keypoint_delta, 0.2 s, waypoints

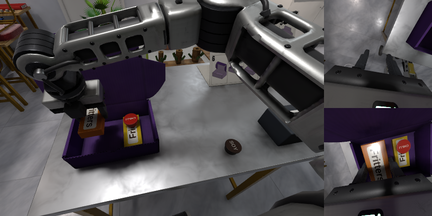R -196 311 264, -5 97 24, 98 0 21, 57. L -386 275 94, 0 100 0, 96 0 29, 50. Base. Camera 437, 0 73 69, 100 0 0

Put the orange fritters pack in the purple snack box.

R499560502506500501495500498 L499500499500499500500499501 B500500500
